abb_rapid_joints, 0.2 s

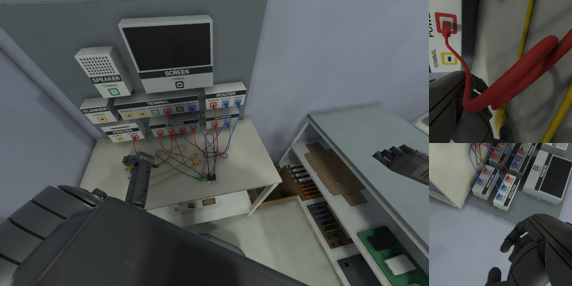R joints -18 65 25 118 99 -39 -103, 502 -360 1192, 90 -8 -42, 9 100 0, 13, tips 15 22 90, 15 57 91, 6 36 62, -8 34 55, -18 33 50. L joints -6 11 29 88 -36 -65 18, 303 571 851, -48 43 -76, -67 -74 0, 14, tips 14 -21 90, 14 -58 91, 6 -36 62, -8 -34 55, -18 -33 50. Torso joints 870. Base. Head 21 52. Camera 122 25 1533, 58 22 -79, 35 -94 0
T_ROB_R: MoveAbsJ [-18.1,65.4,25.4,118.0,99.3,-39.4,-103.2], vmax, fine, tool0;
T_ROB_R: g_MoveTo 12.9;
T_ROB_R: Set_thumb [14.6,21.5,90.5];
T_ROB_R: Set_index [14.5,57.5,91.2];
T_ROB_R: Set_middle [5.7,36.5,62.4];
T_ROB_R: Set_ring [-8.2,33.7,55.4];
T_ROB_R: Set_little [-17.7,32.7,49.8];
T_ROB_L: MoveAbsJ [-6.2,11.4,29.0,88.3,-36.0,-65.5,17.5], vmax, fine, tool0;
T_ROB_L: g_MoveTo 14.1;
T_ROB_L: Set_thumb [13.8,-20.6,90.3];
T_ROB_L: Set_index [14.3,-58.1,91.4];
T_ROB_L: Set_middle [5.5,-36.4,62.3];
T_ROB_L: Set_ring [-8.2,-33.7,55.4];
T_ROB_L: Set_little [-17.7,-33.0,49.7];
Set_torso [869.8];
Set_base [0.0,0.0,0.0];
Set_head [20.5,52.0];

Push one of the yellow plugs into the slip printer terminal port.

T_ROB_R: MoveAbsJ [-18.1,65.4,25.3,118.0,99.3,-39.4,-103.1], vmax, fine, tool0;
T_ROB_R: g_MoveTo 13.2;
T_ROB_R: Set_thumb [14.7,21.0,90.1];
T_ROB_R: Set_middle [5.7,36.5,62.1];
T_ROB_R: Set_ring [-8.2,33.8,55.1];
T_ROB_R: Set_little [-17.9,33.1,49.4];
T_ROB_L: MoveAbsJ [-6.2,11.4,28.9,88.2,-36.0,-65.4,17.5], vmax, fine, tool0;
T_ROB_L: g_MoveTo 6.7;
T_ROB_L: Set_thumb [14.4,-25.5,90.3];
T_ROB_L: Set_index [14.4,-53.1,91.4];
T_ROB_L: Set_middle [5.5,-36.4,62.4];
T_ROB_L: Set_ring [-8.2,-33.8,55.5];
T_ROB_L: Set_little [-17.5,-33.0,49.6];
